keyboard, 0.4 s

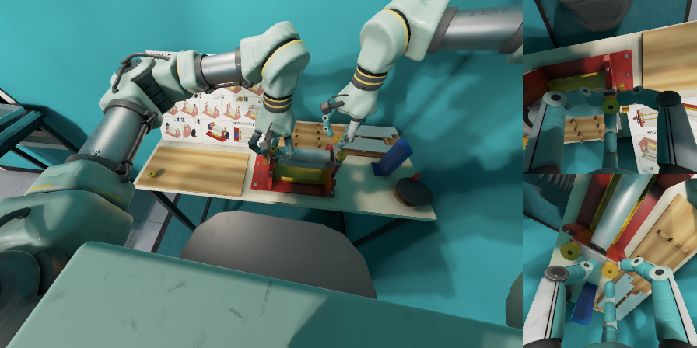R 222 347 368, 0 100 0, 12 0 99, 37, tips 0 -26 147, 23 13 146, -23 13 147. L 33 368 326, 0 100 1, -97 0 -23, 21, tips 0 20 132, 14 -8 132, -17 -9 132. Base. Camera 510, 0 83 56, 100 0 0

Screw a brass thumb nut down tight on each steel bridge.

R> f5 L> x16 thumb 0 -1 -1 index -2 0 -2 middle 1 1 -1
